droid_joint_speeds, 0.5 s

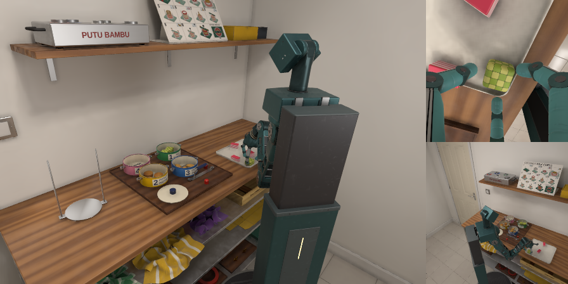R joints 10 20 128 23 -106 158, 480 -27 44, 10 -1 -99, -89 -44 -9, 64, tips 0 -40 153, 34 20 152, -35 20 153. Torso joints 591. Base. Camera -792 465 760, 89 -19 -42, -19 -98 4

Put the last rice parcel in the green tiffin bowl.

[0.00, -0.05, -0.03, -0.01, 0.08, -0.03, 0.61, 0.000, 0.008, 0.002, -0.006, -0.004, 0.000, 0.007, -0.004, 0.001, 0.000, 0.000, 0.000, 0.000]
